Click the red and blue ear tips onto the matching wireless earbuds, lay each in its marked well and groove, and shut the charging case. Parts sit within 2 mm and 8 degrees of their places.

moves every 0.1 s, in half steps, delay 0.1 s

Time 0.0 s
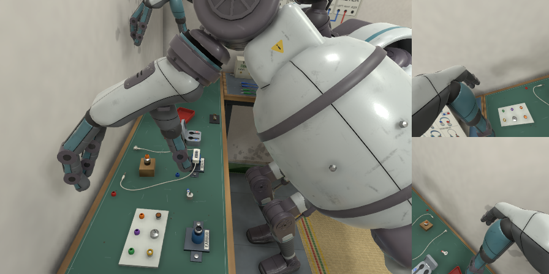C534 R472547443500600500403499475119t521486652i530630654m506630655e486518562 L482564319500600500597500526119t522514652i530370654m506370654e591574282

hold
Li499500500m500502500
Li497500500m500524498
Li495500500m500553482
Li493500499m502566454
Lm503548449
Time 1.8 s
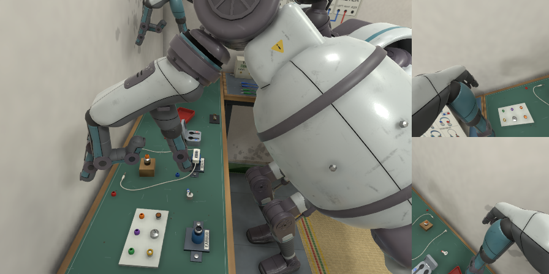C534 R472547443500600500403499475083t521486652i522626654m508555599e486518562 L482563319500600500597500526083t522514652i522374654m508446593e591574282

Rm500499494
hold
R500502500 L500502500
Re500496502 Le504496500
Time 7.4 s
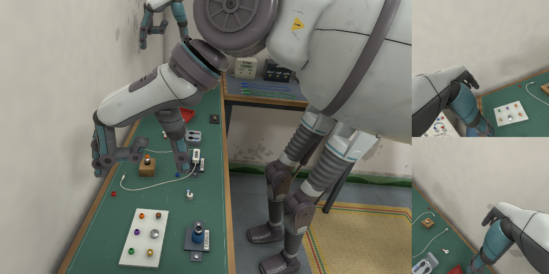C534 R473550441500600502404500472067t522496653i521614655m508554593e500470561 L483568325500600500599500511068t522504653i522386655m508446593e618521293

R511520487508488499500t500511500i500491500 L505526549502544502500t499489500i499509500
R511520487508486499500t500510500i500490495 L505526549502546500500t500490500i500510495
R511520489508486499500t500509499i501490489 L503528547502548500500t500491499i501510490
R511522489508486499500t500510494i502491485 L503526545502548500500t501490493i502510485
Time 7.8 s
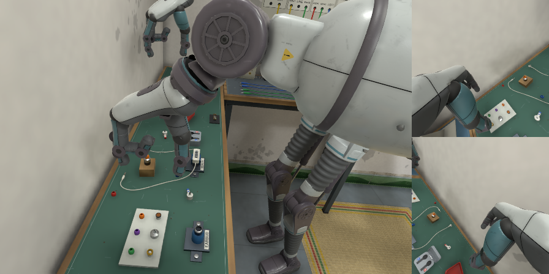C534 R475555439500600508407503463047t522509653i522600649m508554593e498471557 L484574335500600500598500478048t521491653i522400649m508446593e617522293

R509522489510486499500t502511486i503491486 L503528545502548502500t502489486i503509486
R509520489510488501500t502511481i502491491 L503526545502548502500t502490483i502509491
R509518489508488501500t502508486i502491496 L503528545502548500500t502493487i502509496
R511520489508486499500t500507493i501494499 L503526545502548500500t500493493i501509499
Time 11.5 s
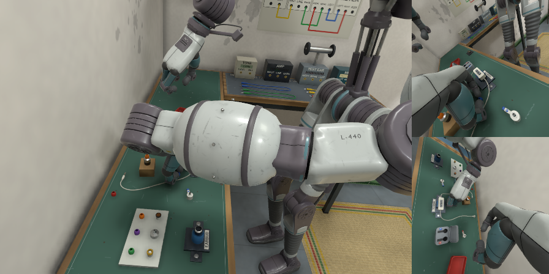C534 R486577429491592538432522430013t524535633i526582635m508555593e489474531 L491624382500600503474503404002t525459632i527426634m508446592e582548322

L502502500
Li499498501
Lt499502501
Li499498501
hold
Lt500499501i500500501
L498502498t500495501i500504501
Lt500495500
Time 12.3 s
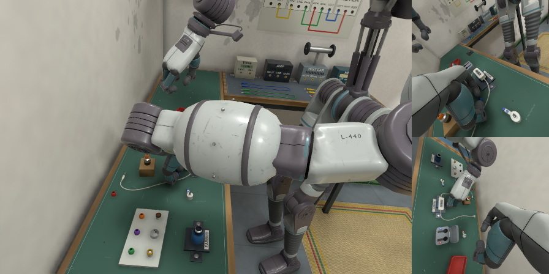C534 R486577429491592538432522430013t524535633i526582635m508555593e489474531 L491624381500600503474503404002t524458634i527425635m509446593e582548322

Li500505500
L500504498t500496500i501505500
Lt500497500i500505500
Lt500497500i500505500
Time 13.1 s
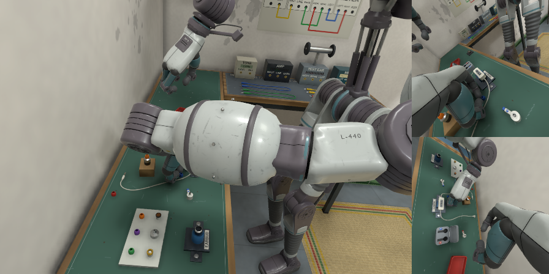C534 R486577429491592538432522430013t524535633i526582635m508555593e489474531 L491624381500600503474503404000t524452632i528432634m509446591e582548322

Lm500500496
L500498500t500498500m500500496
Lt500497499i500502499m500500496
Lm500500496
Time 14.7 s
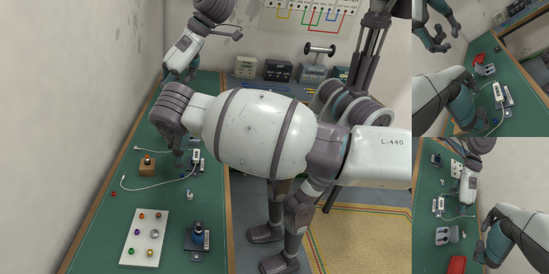C534 R486577429491592538432522430013t524535633i526582635m508555593e489474531 L489613392498600505531506405025t524474633i525410635m509445593e595548316

L499498526504460502500
L500498520504470502500
L500498516502480500500
L499498510502488500500
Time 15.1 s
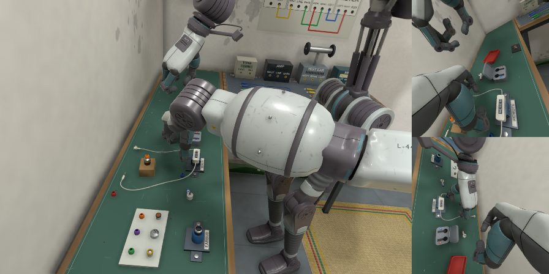C534 R486577429491592538432522430013t524535633i526582635m508555593e489474531 L489612396496600507552508415026t524474633i525410635m509445593e600551316

L499498508
L500500504500498502500
hold
hold
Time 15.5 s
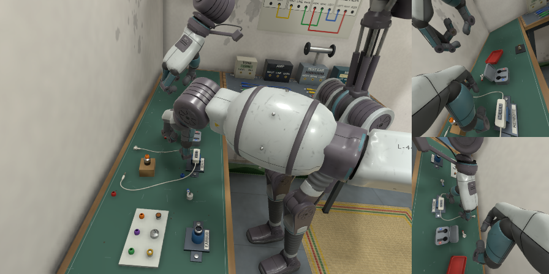C534 R486577429491592538432522430013t524535633i526582635m508555593e489474531 L489612397495600507554509416026t524474633i525410635m509445593e601551316

hold
Lt500504502i499497502
Lt499507508i498493508
Lt497509513i497491513
Lt497508515i497490516
Lt498510512i499495510
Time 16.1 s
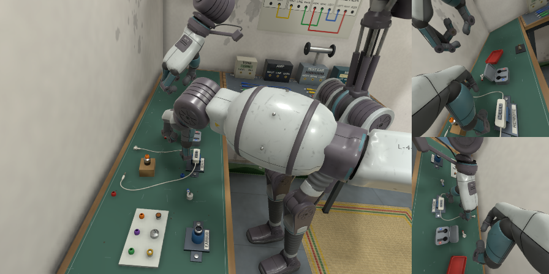C534 R486577429491592538432522430013t524535633i526582635m508555593e489474531 L489612397495600507554509416039t522482644i522400647m509445593e601551316

Lt500510506i500492505
Lt502510502i500490501
Lt503511500i500487500
Lt503512500i500488500
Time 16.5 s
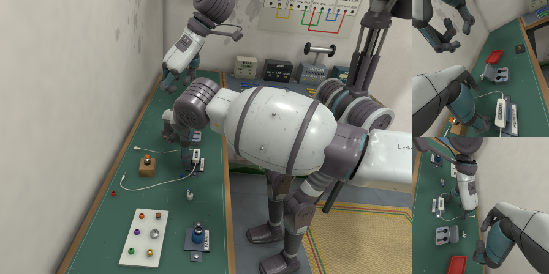C534 R486577429491592538432522430013t524535633i526582635m508555593e489474531 L489612397495600507554508416057t522495653i521388655m509445593e601551316

Lt499512500
Lt498510500i501493500
Lt497509498i500492498
hold
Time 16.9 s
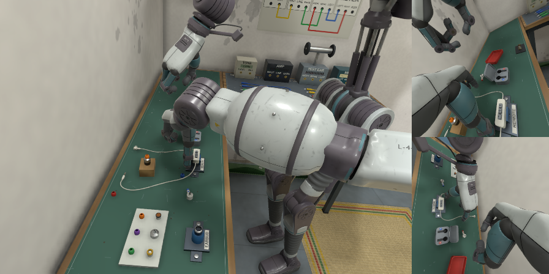C534 R486577429491592538432522430013t524535633i526582635m508555593e489474531 L489612397495600507554508416079t522510653i522375654m509445593e601551316

Li500497499
hold
Lt500500501
hold
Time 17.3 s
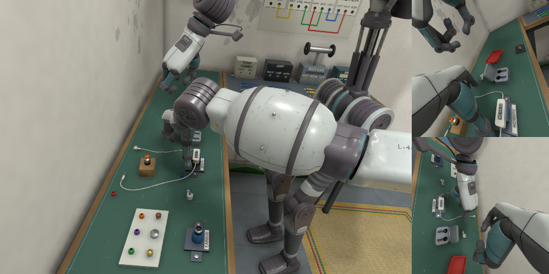C534 R486577429491592538432522430013t524535633i526582635m508555593e489474531 L489612397495600507554508416085t521514651i521372653m509445593e601551316

hold
L500494498504496502500
L499484494510492505500
L493476487513482507500
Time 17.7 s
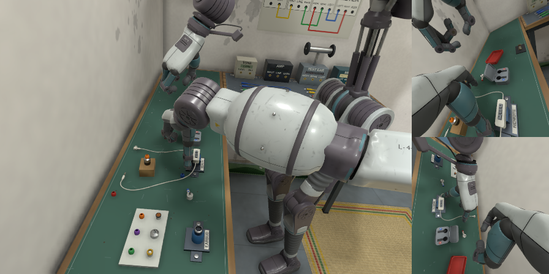C534 R486577429491592538432522430013t524535633i526582635m508555593e489474531 L489611397494599508555510417085t521514652i521371653m509445593e603551315

L488470485513470511500
L486474480511458511500
L485478474509448511500
L483484472507442511500
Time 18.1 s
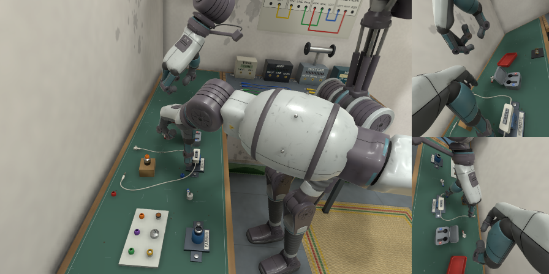C534 R486577429491592538432522430013t524535633i526582635m508555593e489474531 L486606394484598514572521434085t521514652i521371653m509445593e612553314

L483490472505440509500
L483494470501438506500
L486498466498436504500
L490506465498436500500
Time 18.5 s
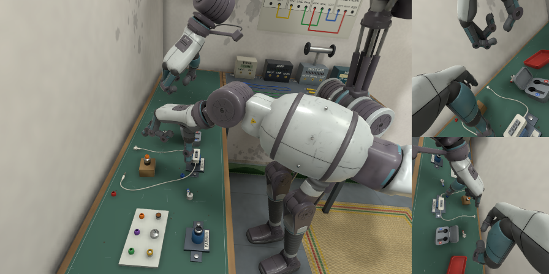C534 R486577429491592538432522430013t524535633i526582635m508555593e489474531 L482604387475596508592526471085t521514652i522371653m509445593e623568327

L494512465496436498500
L496518465497438494500
L498522468499444490500
L497524473500452486500
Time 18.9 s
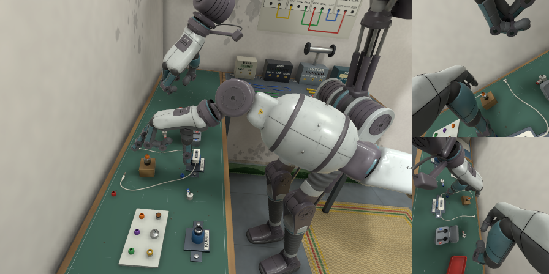C534 R486577429491592538432522430013t524535633i526582635m508555593e489474531 L481606379477597498596523513085t521514652i522371653m509445593e625581348

L498526478500462486500
L500524484502472486500
L499520490501482490500
L499510494501490494500
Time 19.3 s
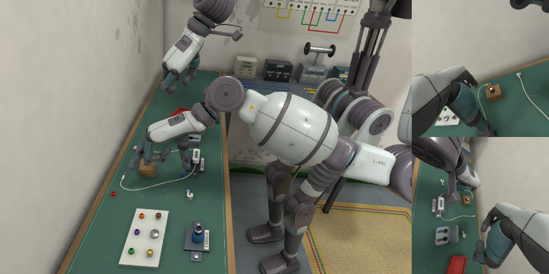C534 R486577429491592538432522430013t524535633i526582635m508555593e489474531 L481611375487599496592513536085t521514652i522371653m509445593e621585357

L500504498
hold
hold
L502506502498500500500
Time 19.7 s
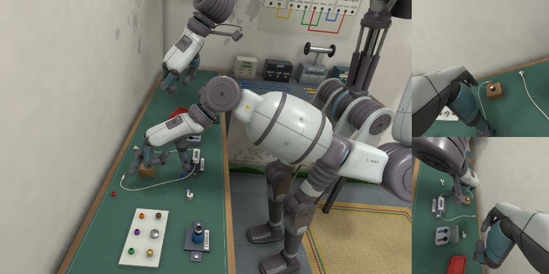C534 R486577429491592538432522430013t524535633i526582635m508555593e489474531 L481612375489599495591512539085t521514652i522371653m509445593e621586358

L502510502
L504516502
L504516500
L506516501
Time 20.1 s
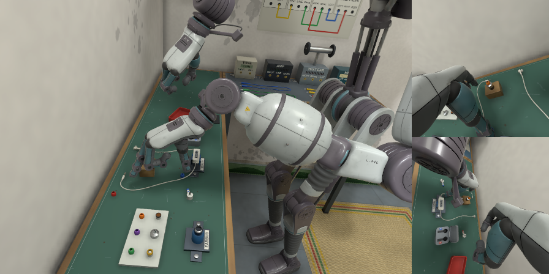C534 R486577429491592538432522430013t524535633i526582635m508555593e489474531 L482615375489599494591512539085t521514652i522371653m509445593e622586359

L504512500
L500506498
L496502496
L493500493
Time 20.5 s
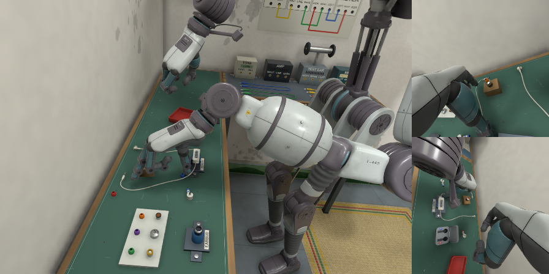C534 R486577429491592538432522430013t524535633i526582635m508555593e489474531 L482616375489599494591512539085t521514652i522371653m509445593e622586359

L491502491
L489500489
L487500489
L485498492
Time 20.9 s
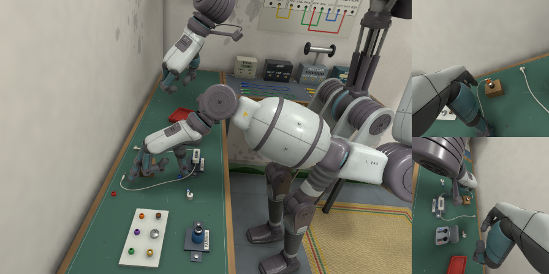C534 R486577429491592538432522430013t524535633i526582635m508555593e489474531 L480617373489599494591512539085t521514652i522371653m509445593e620586358

L485500494
L485500494
L486500496
L490500497
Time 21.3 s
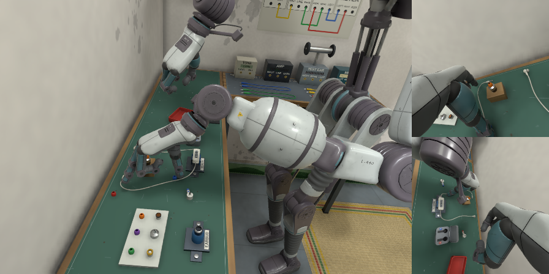C534 R486577429491592538432522430013t524535633i526582635m508555593e489474531 L476617371489599495591512539085t521514652i522371653m509445593e618585358

L494500499
hold
hold
hold
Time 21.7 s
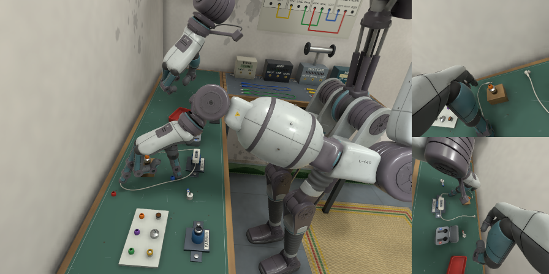C534 R486577429491592538432522430013t524535633i526582635m508555593e489474531 L476617371489599494591512539085t521514652i522371653m509445593e617585358

hold
hold
L503496494
L503494490
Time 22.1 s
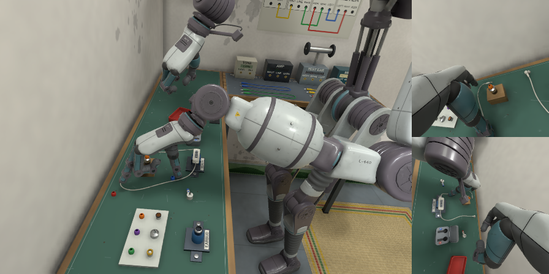C534 R486577429491592538432522430013t524535633i526582635m508555593e489474531 L476616371489599494591512539085t521514652i522371653m509445593e617585358

L504494484e504494482
L500498480
L494500479
L488500485
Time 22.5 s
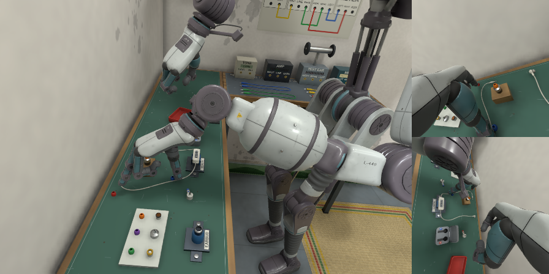C534 R486577429491592538432522430013t524535633i526582635m508555593e489474531 L476616367489599494591512539085t521514652i522371653m509445593e617584355

L489502493
L490502499
L493502507
L495500511
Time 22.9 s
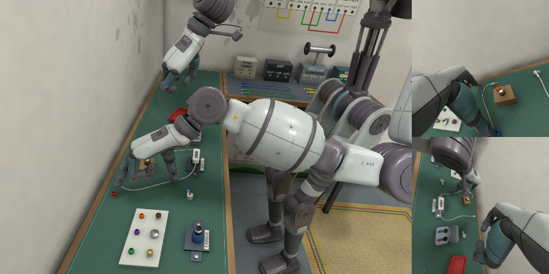C534 R486577429491592538432522430013t524535633i526582635m508555593e489474531 L474616367489599494591512539085t521514652i522371653m509445593e615584355

L496502514
L496502514
L494502515
L494502517
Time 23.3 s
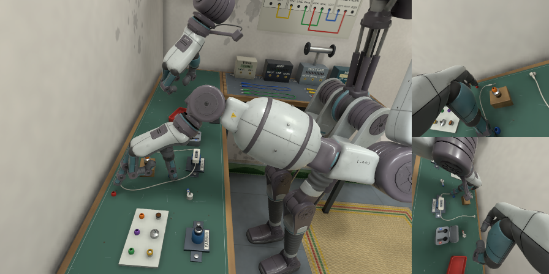C534 R486577429491592538432522430013t524535633i526582635m508555593e489474531 L473616370489599495591512539085t521514652i522371653m509445593e614585357

L494502517
L496502520
L496500518
L496500516
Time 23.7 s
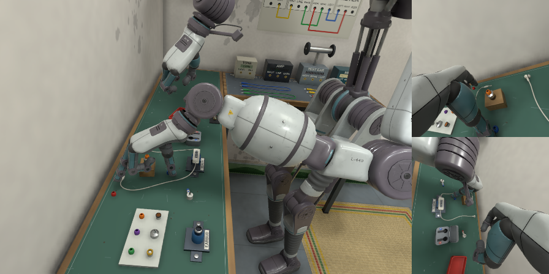C534 R486577429491592538432522430013t524535633i526582635m508555593e489474531 L472617374489599494591512539085t521514652i522371653m509445593e613585360

L497500510
L499498506
L500490498
L500482496
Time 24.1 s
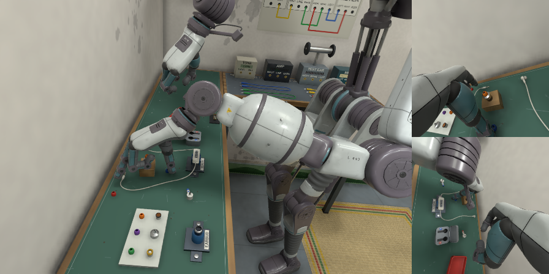C534 R486577429491592538432522430013t524535633i526582635m508555593e489474531 L472616375489599494591512539085t521514652i522371653m509445593e612586361

L503478494
L504478498
L502486498
L500494500
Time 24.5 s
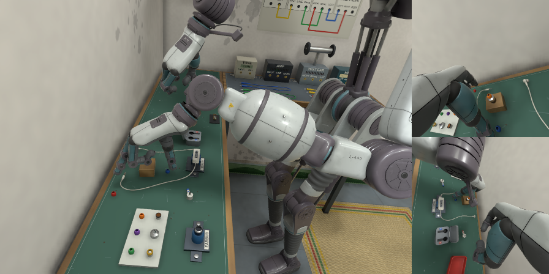C534 R486577429491592538432522430013t524535633i526582635m508555593e489474531 L472612374489599494591512539085t521514652i522371653m509445593e612585360

hold
hold
L500488500500502500500t500493501i500503501
L502476500500504500500t500489502i500507502
L502470500500508500500t500487501i500510502
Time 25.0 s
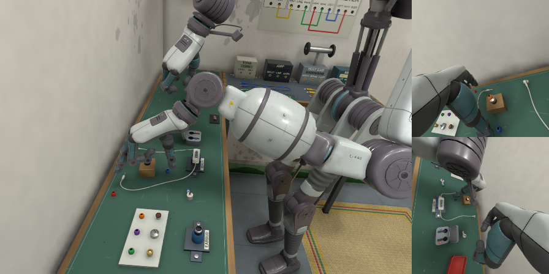C534 R486577429491592538432522430013t524535633i526582635m508555593e489474531 L472609374489599495592512538077t521507653i522374654m509445593e611585359

L504470502500514500500t500488500i500511501e498486468
L504470504500522498500t500490500i500510500
L504472502500526498500t500491499i500509499
L506478505500532498500t500492499i500509500
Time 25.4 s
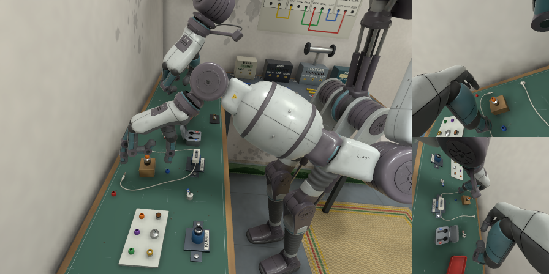C534 R486577429491592538432522430013t524535633i526582635m508555593e489474531 L473603375489599496596512524056t521493653i522389655m509445593e611581351

L508488505500536498500t501491493i500510495
L508494505500542498500t502489486i501510490
L508496505500544498500t502490483i502510485
L508498505500546498500i502508485
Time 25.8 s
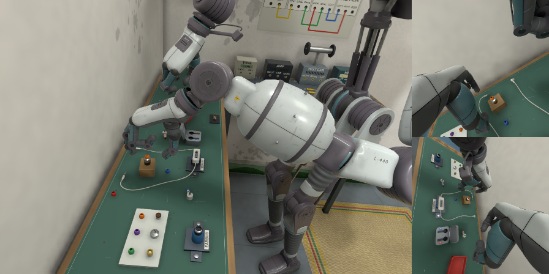C534 R486577429491592538432522430013t524535633i526582635m508555593e489474531 L474601376489599497599510496034t524479640i523403645m509445593e612575340

L507500507500550496500t501494493i502509490
L507500507500552496500t500492497i501509496
L507502507500552496500t500490499i501510500
L507506507500552496500i501505500
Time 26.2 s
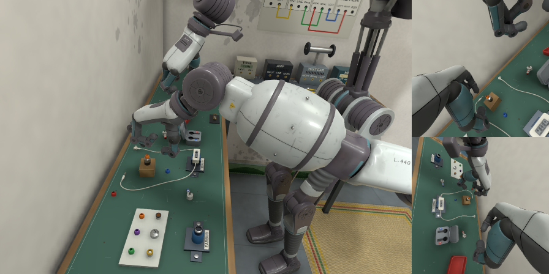C534 R486577429491592538432522430013t524535633i526582635m508555593e489474531 L476601378492600499592507461020t524470633i525415635m509445593e609566328

L507504507500554496500t500495500i500505500
L509506507500554496500t500500499i500503500
L507508507502552496500t500500499
L507510507500550496500t500499500i500501500
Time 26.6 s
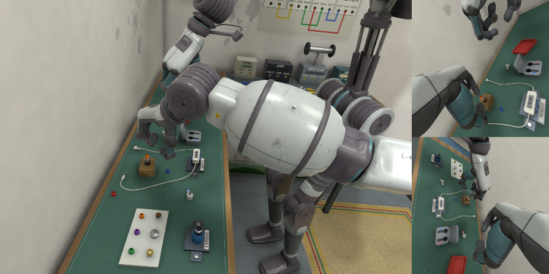C534 R486577429491592538432522430013t524535633i526582635m508555593e489474531 L478603380494600502571505429014t524467633i526420636m509445593e603558322

L507508507500548496500t500497501
L507512507500544496500t500499500i500503499m500500499
L505518507500540496500i500500499m499500500
L505522507500536496500t500499500i500499500m499500500
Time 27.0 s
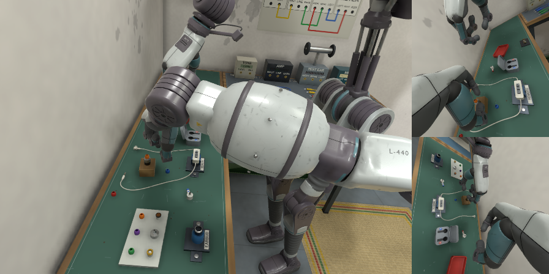C534 R486577429491592538432522430013t524535633i526582635m508555593e489474531 L480605381497600503545504411011t524465633i526421635m508446593e596556322

L505520507498532498500i500499500m500500501
L504520504498526498500m501500500
L504522504498522498500
L504524502500514498500
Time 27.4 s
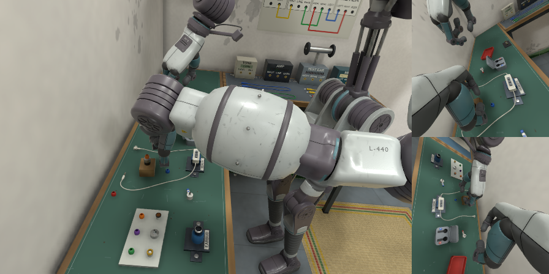C534 R486577429491592538432522430013t524535633i526582635m508555593e489474531 L481610382498600503526503403011t524464634i526420635m509446593e591555324

L502526502500508498500
L502528502
L500524502
L502520500
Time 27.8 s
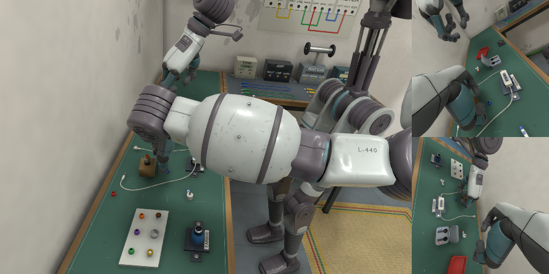C534 R486577429491592538432522430013t524535633i526582635m508555593e489474531 L481615382499600503522503403011t524464634i526420635m509446593e590557326

L502516500
L500510500
hold
hold
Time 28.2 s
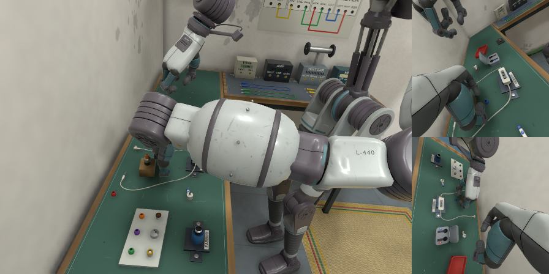C534 R486577429491592538432522430013t524535633i526582635m508555593e489474531 L481617382499600503522503403011t524464634i526420635m509446593e590557326

hold
L504510500
L508520501
L510528503500502502500
L506524503
